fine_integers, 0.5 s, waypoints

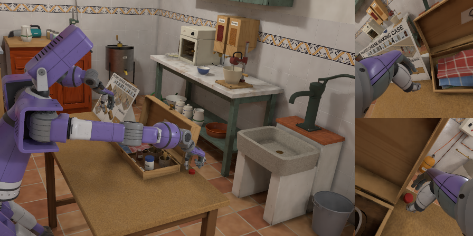R 749 -165 41, 0 12 -99, 100 0 0, 52, tips 15 13 124, 24 80 126, 6 81 126, -10 40 66. L 515 393 173, 0 0 -100, -92 -40 0, 36, tips 15 -21 124, 21 -72 126, 4 -72 126, -12 -73 121. Base. Camera -152 -1452 877, 49 80 -35, 86 -50 8
74886,-16530,4054,-21613,-21573,-1349,5194,1464,1345,12448,2375,8019,12555,630,8060,12570,-995,4030,6563,51492,39265,17269,-26284,17169,-53,3609,1520,-2128,12426,2080,-7226,12556,418,-7247,12563,-1223,-7274,12130,0,0,0

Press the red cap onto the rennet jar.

74999,-16202,2173,-21615,-21575,-1356,4013,1565,2213,12349,2365,7334,12497,627,7374,12451,-972,4053,6482,51508,39295,17235,-26286,17168,-52,3569,1565,-2195,12424,2127,-7213,12554,421,-7252,12559,-1266,-7203,12168,-69,-6,1
